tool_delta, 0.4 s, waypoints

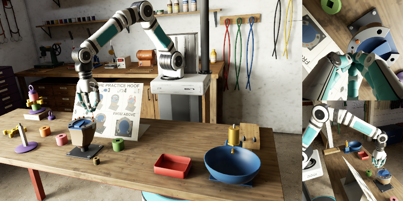R -317 389 1064, 0 100 0, -95 0 31, 5, tips 0 -9 147, 9 -2 148, 6 9 148, -6 10 148, -11 -2 147. Base. Camera 596, -3 33 94, 100 9 0

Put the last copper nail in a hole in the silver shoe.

R503497506500500499495t500509495i493503496m492490493r507491494l506502497 B500500500
